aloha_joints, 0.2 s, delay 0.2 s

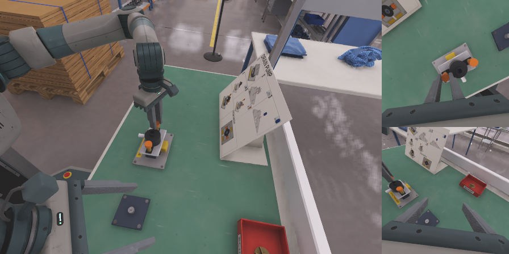R joints 84 44 -65 127 -113 77 45, 619 -99 187, 57 42 -71, 59 -81 0, 110. L joints 100 46 -90 112 -81 94 45, 555 231 103, 0 0 -100, -36 -93 0, 24. Torso joints 565. Base. Camera 714 -188 590, -4 66 -75, 98 16 8
[1.744, 0.799, -1.572, 1.951, -1.416, 1.643, 0.792, 0.18, 1.458, 0.774, -1.135, 2.213, -1.978, 1.340, 0.781, 0.86, 0.565, 0.000, 0.000, 0.000]

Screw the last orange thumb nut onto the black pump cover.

[1.700, 0.798, -1.513, 1.954, -1.437, 1.678, -0.272, 0.12, 1.456, 0.774, -1.136, 2.214, -1.980, 1.339, 0.781, 0.86, 0.565, 0.000, 0.000, 0.000]
